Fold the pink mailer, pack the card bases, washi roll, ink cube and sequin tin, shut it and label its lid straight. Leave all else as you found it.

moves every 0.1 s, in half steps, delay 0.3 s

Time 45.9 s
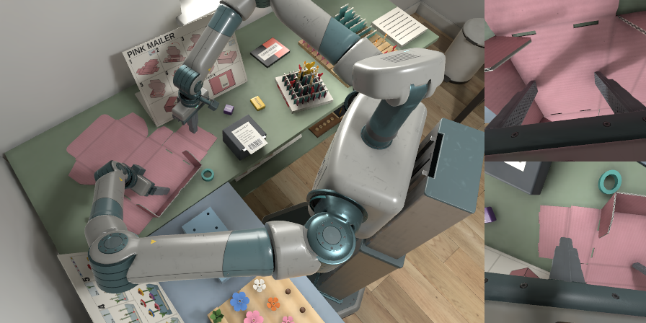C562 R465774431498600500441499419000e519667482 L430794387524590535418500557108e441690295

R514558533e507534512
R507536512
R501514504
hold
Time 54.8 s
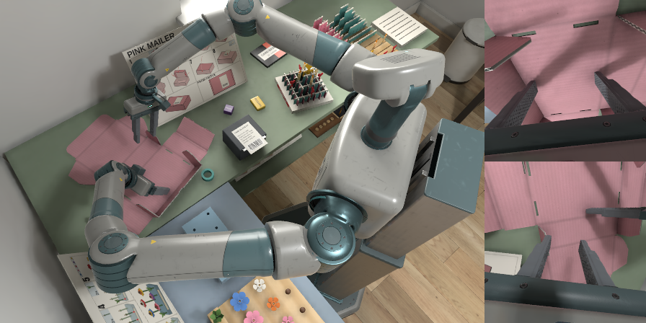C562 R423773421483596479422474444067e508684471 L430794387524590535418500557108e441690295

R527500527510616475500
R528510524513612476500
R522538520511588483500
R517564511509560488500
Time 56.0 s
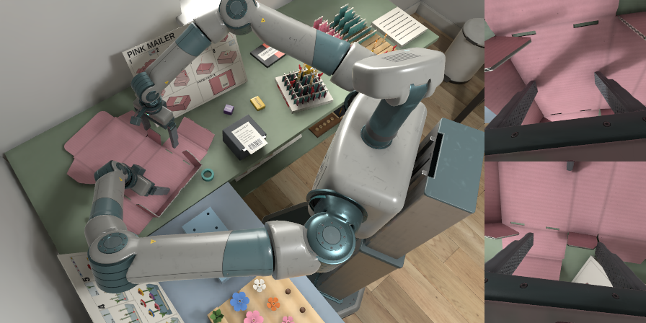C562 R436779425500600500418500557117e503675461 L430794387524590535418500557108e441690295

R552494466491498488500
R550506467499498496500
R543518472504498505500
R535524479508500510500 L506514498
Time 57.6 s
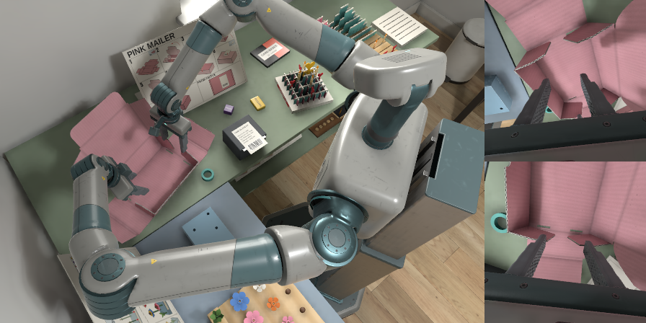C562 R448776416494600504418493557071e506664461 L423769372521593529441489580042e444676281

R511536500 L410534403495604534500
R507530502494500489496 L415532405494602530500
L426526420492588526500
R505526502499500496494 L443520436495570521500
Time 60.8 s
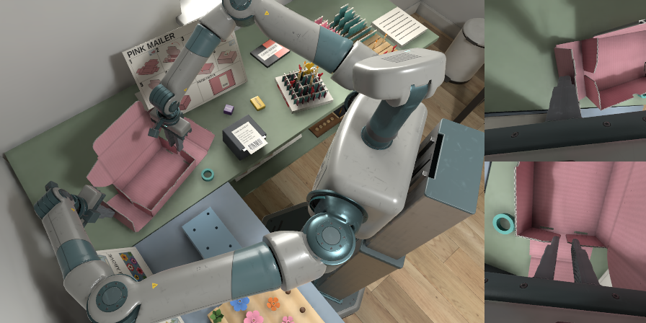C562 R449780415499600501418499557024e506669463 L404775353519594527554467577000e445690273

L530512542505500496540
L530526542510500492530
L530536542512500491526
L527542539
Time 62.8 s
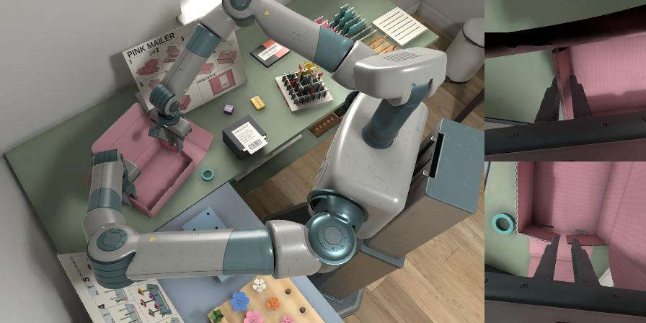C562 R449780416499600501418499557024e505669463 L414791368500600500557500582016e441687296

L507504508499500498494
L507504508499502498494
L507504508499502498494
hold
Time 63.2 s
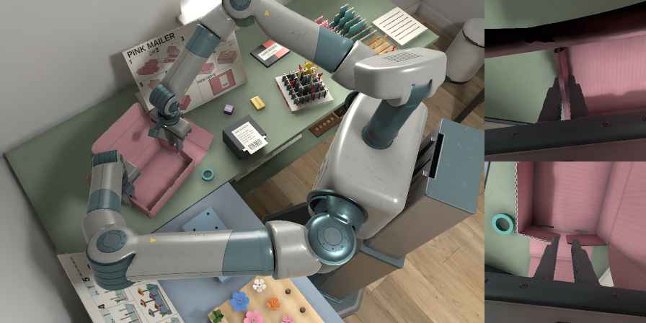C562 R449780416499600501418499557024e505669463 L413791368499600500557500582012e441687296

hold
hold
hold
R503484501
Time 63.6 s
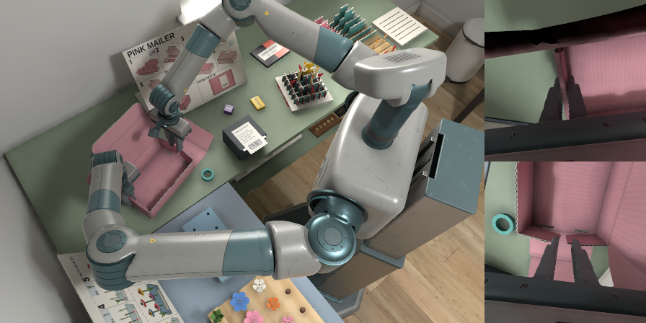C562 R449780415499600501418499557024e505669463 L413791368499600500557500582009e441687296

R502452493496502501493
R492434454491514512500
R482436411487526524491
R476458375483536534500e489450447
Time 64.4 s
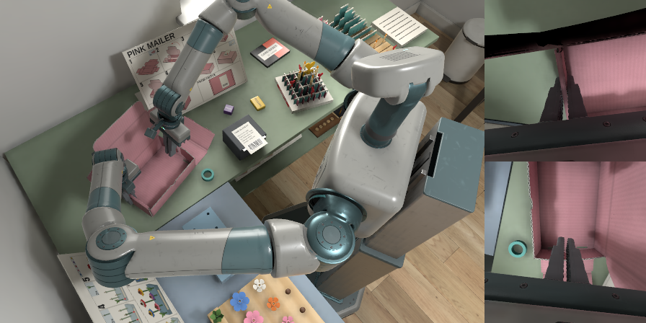C562 R445769397481598494432491572000e505658456 L413791369500600500557500582008e441687297

R426492365461548546500
R424502379462544541500
R435524402468536535500
R456538437479524525500
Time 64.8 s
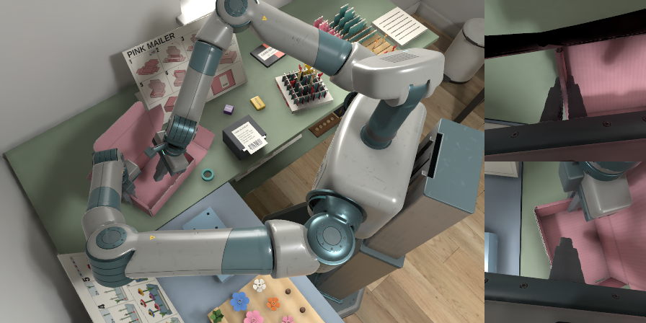C562 R435769373455588487457491590000e499666447 L414791369499600500557500582008e441686297

R479540471488512515500e487572481
R492534495
R501530504
R503528508
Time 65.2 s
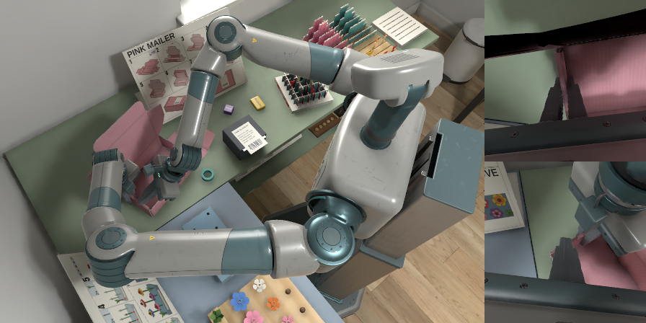C562 R426773360440578483472499596000e495680442 L414791369500600500557500582008e441686297

R505536509
R506542511
R506546511
R506548511
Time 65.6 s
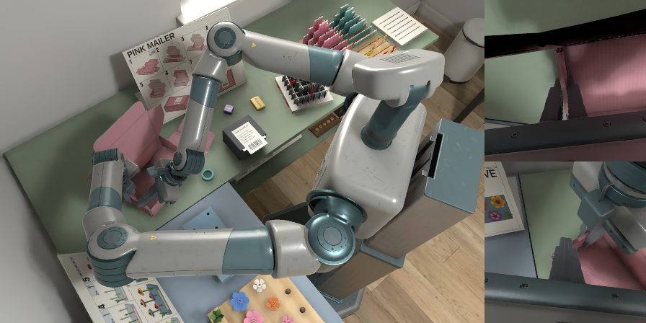C562 R426775359437575482473500596000e495685442 L414791369499600500557500582008e441687297

L504502499501500497507
hold
L504502499502500499510
L504502499502500499504
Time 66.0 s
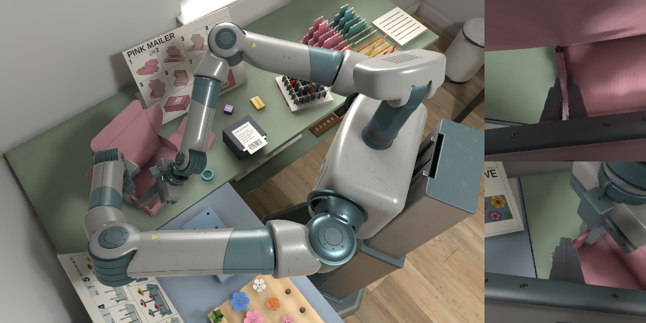C562 R426775360435574481473500596000e495687443 L414791369499600500557501582009e441687297

hold
L499498503
hold
hold
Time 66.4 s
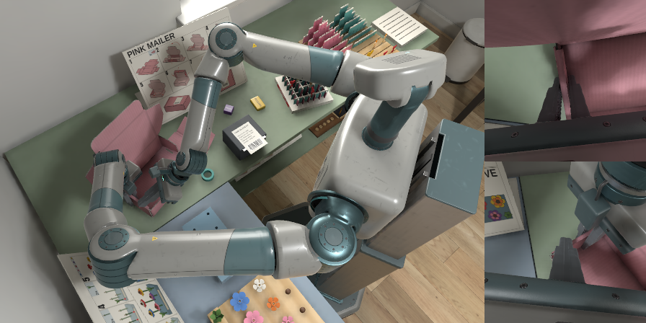C562 R426776360435574481473500596000e495687443 L414791368500600500557500582013e441688297

hold
hold
hold
L498500501
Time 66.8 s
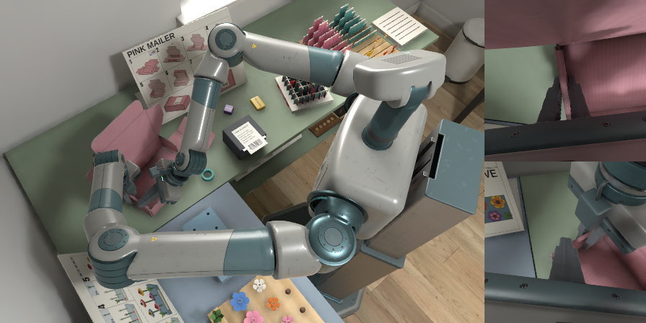C562 R426776359435574481473500596000e495687443 L414791369500600501557500582013e441688296

hold
hold
hold
hold
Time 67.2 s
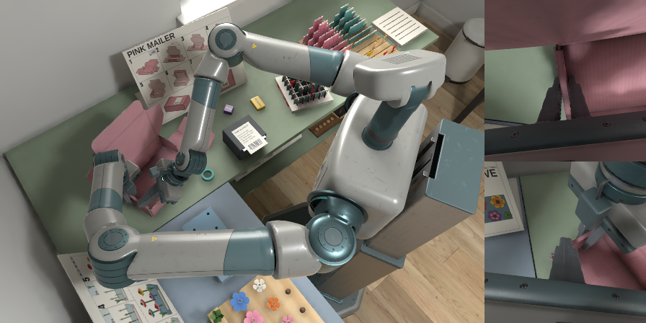C562 R426776360435574481473500596000e495687443 L414791369500600501557500582013e441687296

hold
hold
hold
hold
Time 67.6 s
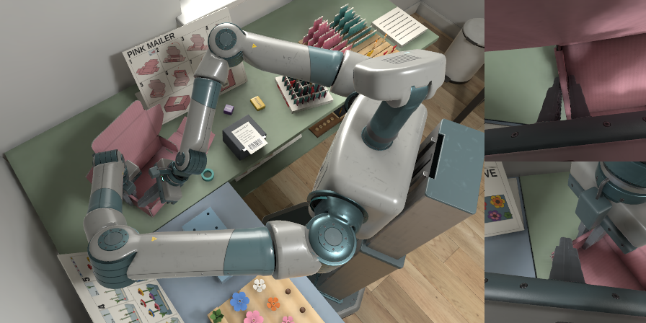C562 R426776360435574481473500596000e495687443 L414791369500600501557500582013e441688296

hold
hold
R512512517
R519486529505498492500e506460511
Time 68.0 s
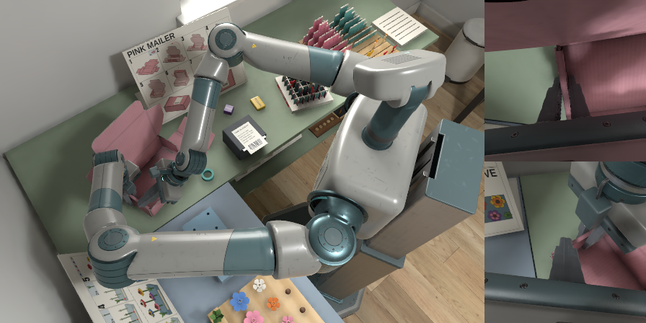C562 R426776360435574481473500596000e495687443 L414791369500600501557500582013e441688296

R535464555516482492500e518426538
R549448578526460497500e531396555 L502496499498500501486
R566456599538438499500e545376565
R578480614546422498500e552372556 L506498500500500500500
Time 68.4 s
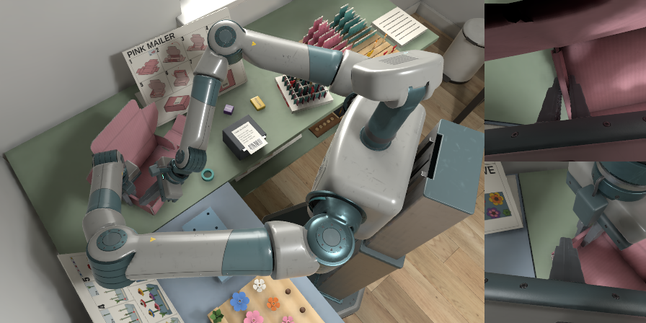C562 R427775362437576482472500596000e496686444 L414792369500600501557499582013e441688297

R579498624551412499500e555372540
R576504628551408499500e554372519
R575508630549408499500e551388511
R570508630545410501500e546404504 L503498501
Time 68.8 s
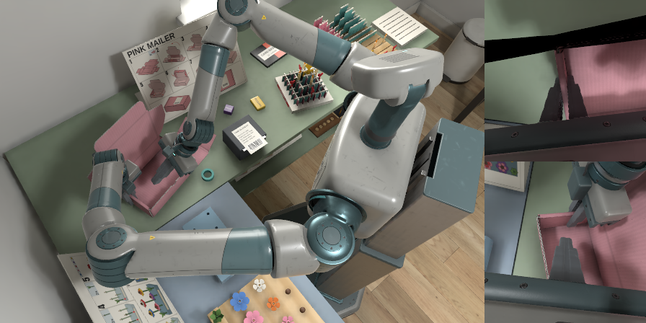C562 R438769379445580478439479576000e502666455 L414791369500600500557500582009e441687297

R559510610537424502500e535438509
R542510587526440501500e526470520
R533512569520452501500e522496532
R529512562518458502500e523508541
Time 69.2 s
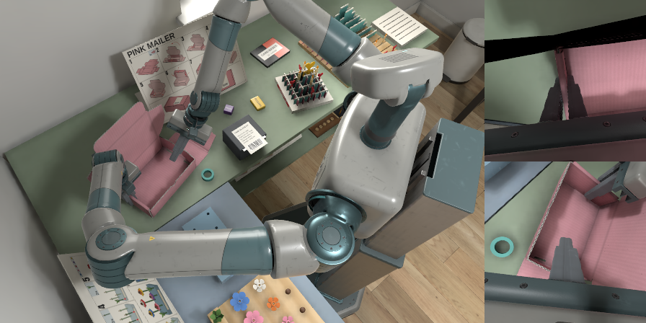C562 R450770401457587475410463525000e512647460 L414792369500600500557500582009e441687296

R528512560516458503500e523516545
R527512558515458501500e524520549
R528512560513458502500e531532561
R528514560513458502500e539552579
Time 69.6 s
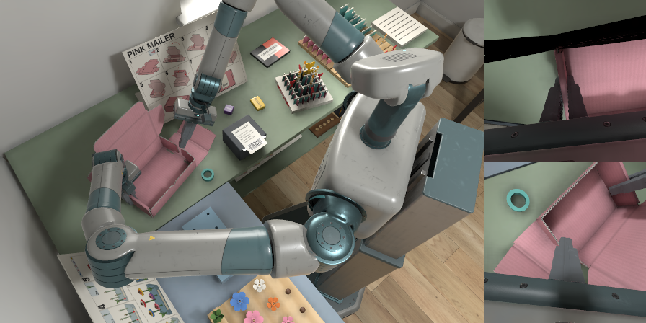C562 R455772413464589474408461493000e518645467 L414792369500600500557500582009e441687296

R529514562513454502500e554576602
R533518573516446503500e568602616
R536520589518436504500e578618616
R539522596520434503500e582618604
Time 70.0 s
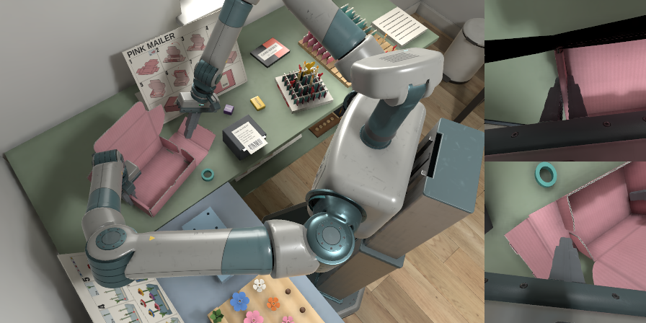C562 R459774424470591473414462467000e523649477 L414792369500600500557500582009e441687296

R536520593518436502500e571604578
R528516573515450501500e547570547
R518508543509470501500
hold
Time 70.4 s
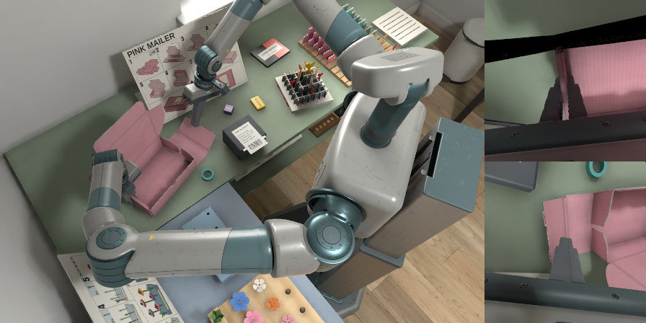C562 R465778439478594473433466435000e537666497 L414792369500600500557500582009e441687296

R501500504503496501500
hold
hold
R501498497
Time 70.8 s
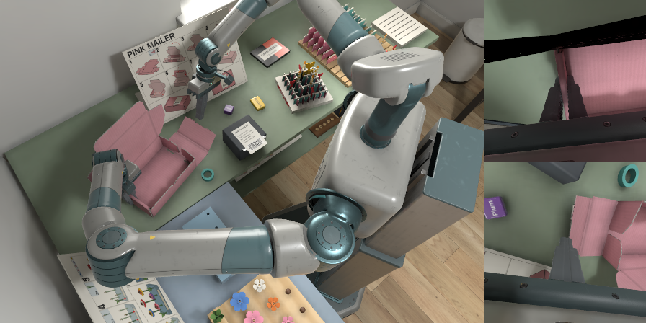C562 R468780447483595474446469422000e544675504 L414792369500600500557500582009e441687296

hold
L503496497
hold
R502498499 L503496497
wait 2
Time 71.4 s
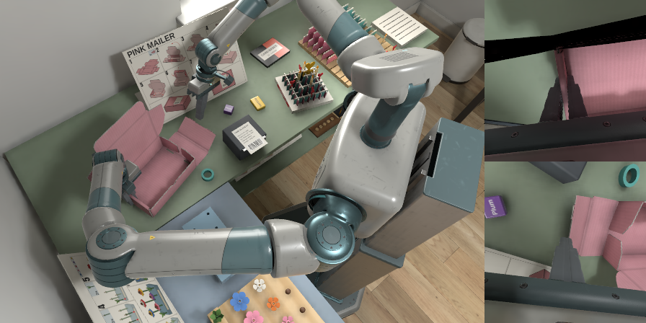C562 R468780446483595475446469422000e543675503 L414792369500600500557500582009e441687296

R504530501
R508558499500502500500e492548503
R508568499e490560502
R503546497e494550502
R492506484
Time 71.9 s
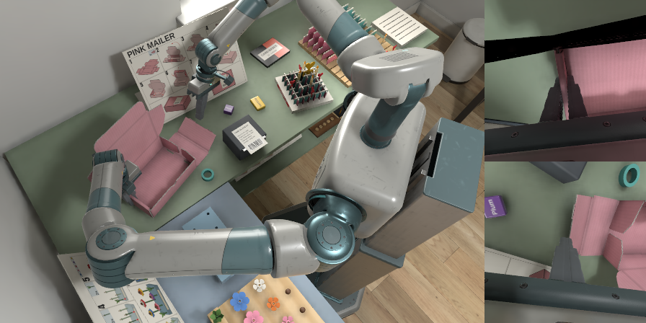C562 R468781447482595475446469422000e543675503 L414791369500600500557500582009e441687296

R482472468
R470452451497500503500
R465450445495500504500
R462448442495500504500
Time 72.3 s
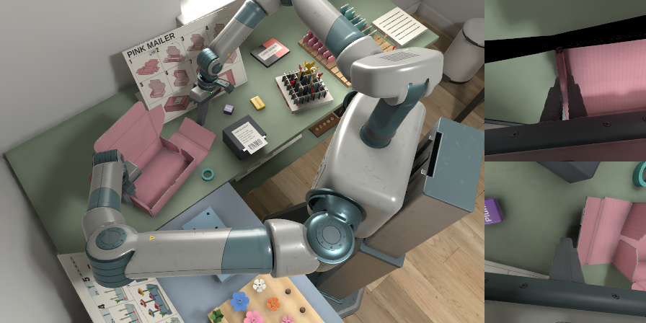C562 R468790446483595475445469422000e542683504 L414791369500600500557500582009e441687296

R462444442
R462444443
R463448445502500499510e453472459
R467462450504500499508e449476455
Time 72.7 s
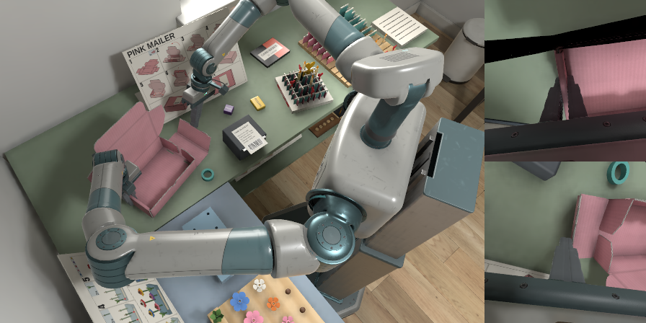C562 R462781437481594473446467423000e537680500 L414791368500600500557500582009e441687296

R470478451504500499533e452482456
R472498457500500500500e460506466
R472510459495500504540e470520477
R474526458490500508500
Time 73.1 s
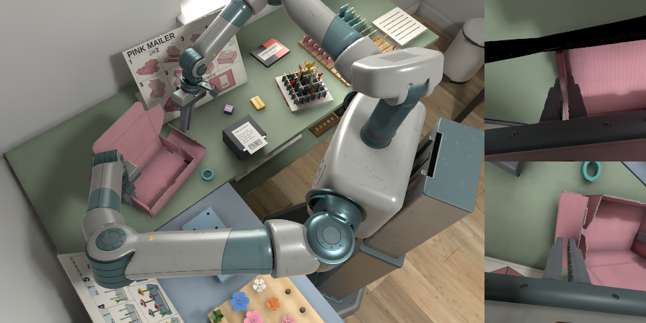C562 R456773428481595474445468423006e530675494 L414791369500600500557499582009e441687296

R475534460488500509518
R479544465492500507500
R481544471497500503503
R489544481505500496500
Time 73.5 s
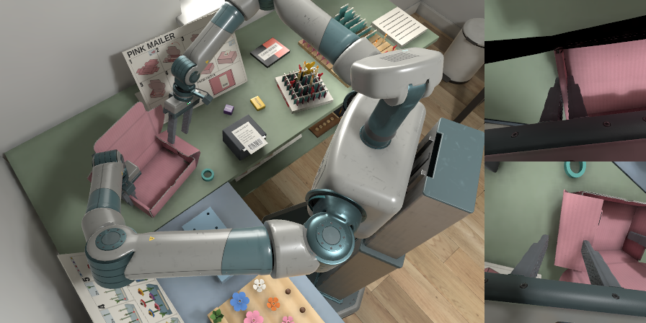C562 R450774420480594472446466423063e524676489 L414791368500600500557500582009e441687296

R497542491515500488500
R505538502525500482500
R509532507532500478487
R510528509536500476500
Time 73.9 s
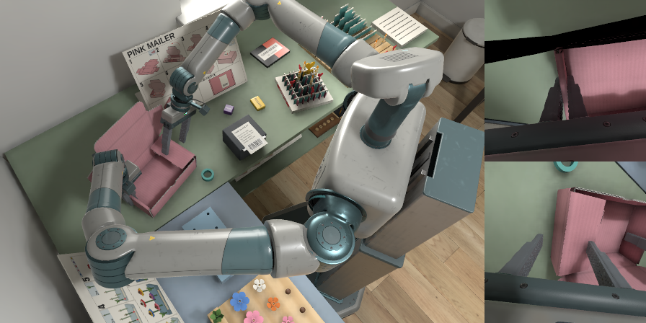C562 R446782415478593469447462424083e520682486 L414791369500600500557500582009e441687296

R508526510534500477475
R506522506529500481500
R504516505522500485475e463502439
R503514503
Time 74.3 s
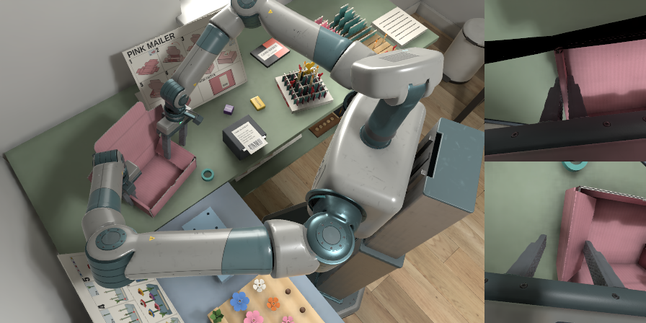C562 R447788416490598485443482420070e511681475 L414791369500600500557500582009e441687296

R504508505507500495478
hold
hold
hold
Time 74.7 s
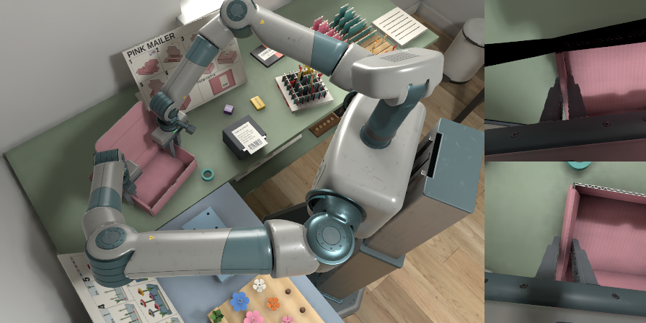C562 R447791416499600499443499418021e504681464 L414791369500600500557500582009e441687297

hold
hold
L502498499500500500521
hold
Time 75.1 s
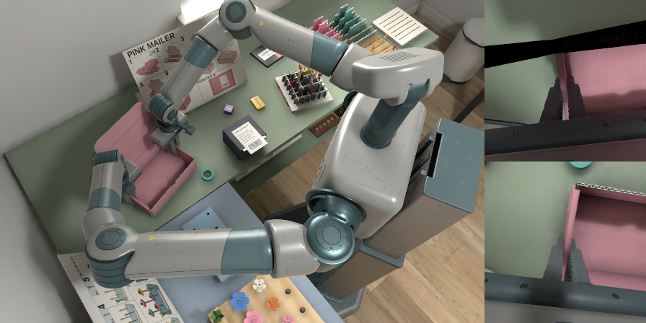C562 R447791416500600500443500418008e504681464 L414791369500600500557500582009e441687296

hold
hold
L505490502
L504460501
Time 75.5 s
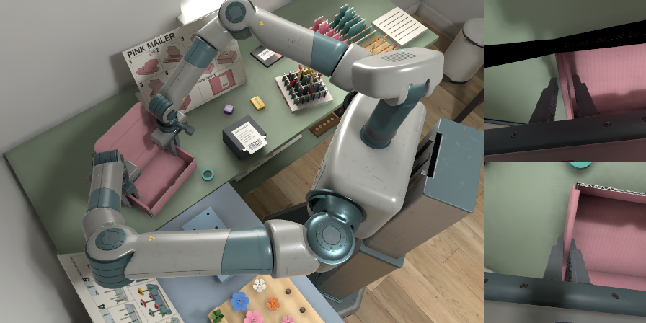C562 R447791416500600500443500418008e504681463 L414791368500600500557500582030e441687296

L503426501
L505392502502496499500
L515384507503484497490e508440482
L545408524512454493500e508454476
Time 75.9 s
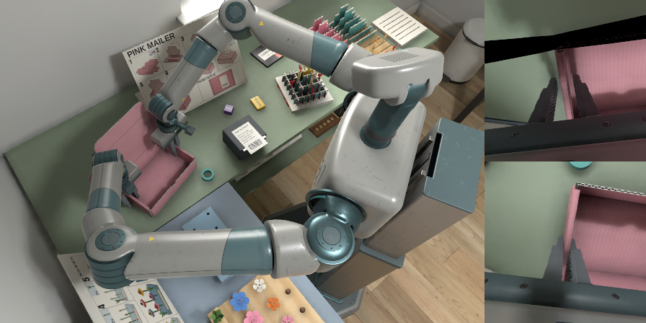C562 R447791416500600500443500418008e504681463 L414790368500600500557500582030e441686296

L573446542521424488492e507474472
L591476550528404483500e506492464
L591488552529398481496e505496468
L587494553529400479500
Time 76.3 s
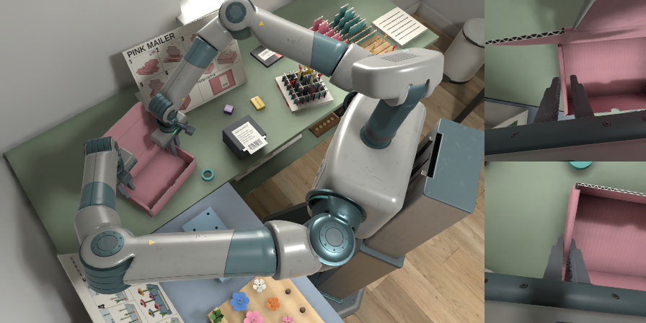C562 R447791416500600500443500418008e504681463 L417772370501600504548496588020e442676291

L582496555528404477500
L578496557527408473495
L572496557528412471500
L568496558526414467500e497518499
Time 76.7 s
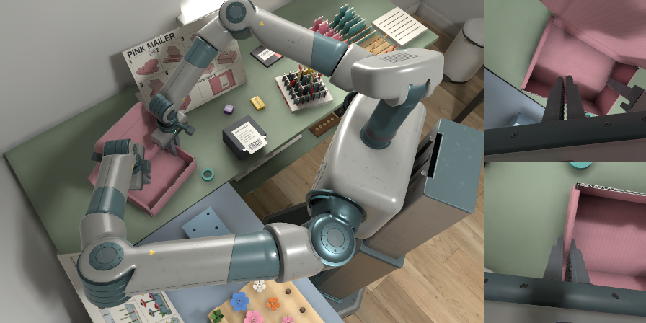C562 R447791416500600500443500418008e504681463 L431769379503598522491479597005e443674285

L567496563529412462500e495552493
Re500506500 L565494568531410457500e495604485
Re500504500 L561492569532410454500e498634482
L552492568532414452500e501626491
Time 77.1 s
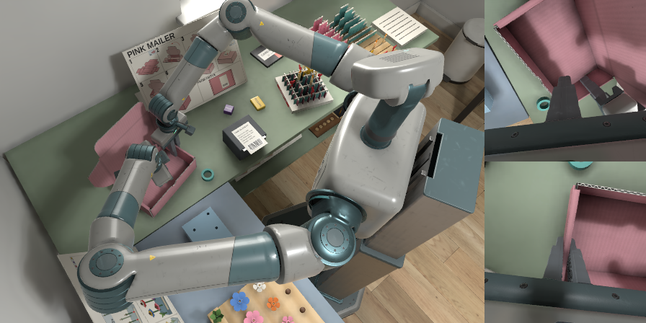C562 R447791416500600500443500418008e504681463 L444768389502592538438471573000e443675283

L547502564529422457500e503610503
L541524553525434463500e507602512
R503500501500500500508 L531538540518452474500e508592510
L516540522512474485500e508566505
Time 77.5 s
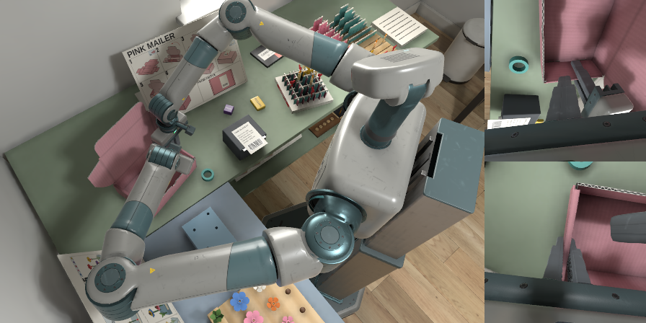C562 R447791416500600500443500418008e504681463 L454768400500584555405483525000e443694281

L507536508e507542502
L500530500e505524496
L501526496e504516501
L501528496
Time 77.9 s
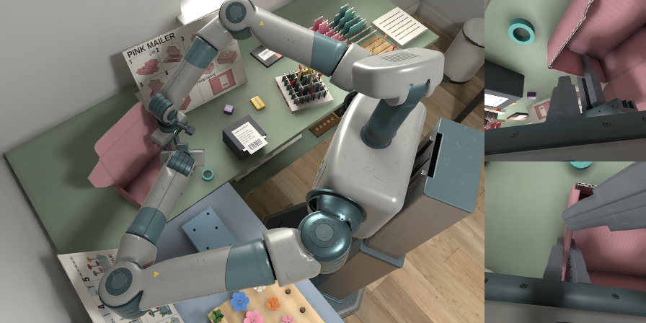C562 R447791416500600500443500418009e504681463 L460773408495577564400500493000e444709283

L498534494
L498538494
L498540494
hold
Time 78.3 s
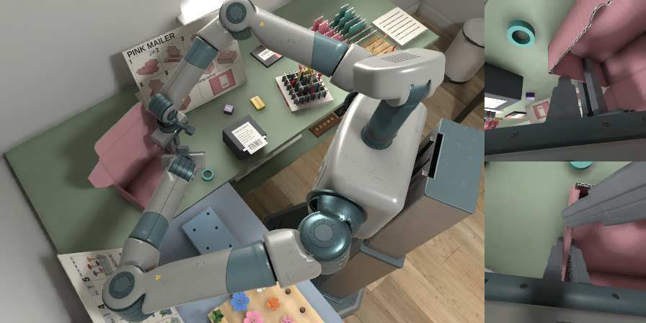C562 R447791416500600500443500418009e504681463 L460775408495575566400500492000e445712282

hold
hold
R503498501500500500510
R503498501500500500504
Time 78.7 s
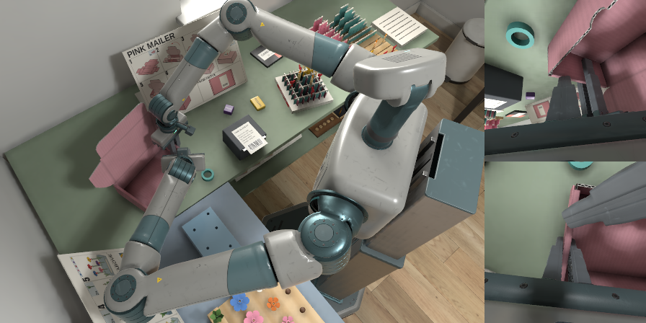C562 R447792416500600500443501418010e504682463 L459776408495574567400500493000e445713281

hold
hold
hold
hold
